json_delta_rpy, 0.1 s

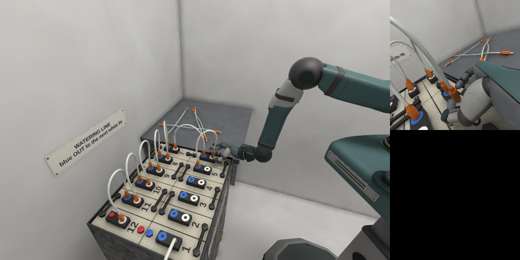R 353 550 894, -12 90 -41, 99 15 3, 16, tips 18 25 106, 17 69 108, 6 43 73. Base. Camera -320 679 1479, 84 -7 -54, -8 -100 -1

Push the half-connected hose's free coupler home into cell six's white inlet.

{"arm": {"position": {"x": 0.0, "y": 0.0, "z": 5.2}, "rotation": {"roll": -0.5, "pitch": 0.6, "yaw": 0.0}, "grip": 0.16}}
